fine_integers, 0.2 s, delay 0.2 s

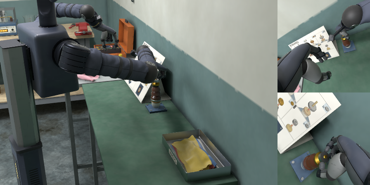R 633 75 164, 1 1 -100, 98 21 1, 19, tips 17 23 107, 17 71 107, 6 44 75, -10 40 67, -21 39 60. L 423 199 363, 0 -5 -100, -100 0 1, 33, tips 16 -22 125, 24 -71 126, 6 -71 126, -10 -40 66, -22 -39 59. Base. Camera -378 -1454 843, 47 80 -37, 86 -51 -2
63292,7509,16398,19719,24433,156,1915,1667,2347,10651,1723,7117,10749,612,4406,7518,-954,4043,6701,-2083,3943,5997,42264,19866,36306,21989,-21898,480,3341,1550,-2235,12461,2352,-7068,12563,629,-7084,12550,-985,-3998,6589,-2164,-3902,5941,0,0,0

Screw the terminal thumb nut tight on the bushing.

63255,7462,16439,19728,24420,152,1419,3,2741,10653,3290,6667,10758,611,4409,7440,-957,4053,6622,-2061,3934,5999,42235,19836,36324,21992,-21901,481,3352,1542,-2205,12459,2388,-7125,12560,632,-7079,12553,-990,-4046,6571,-2117,-3922,5908,-2,0,-3
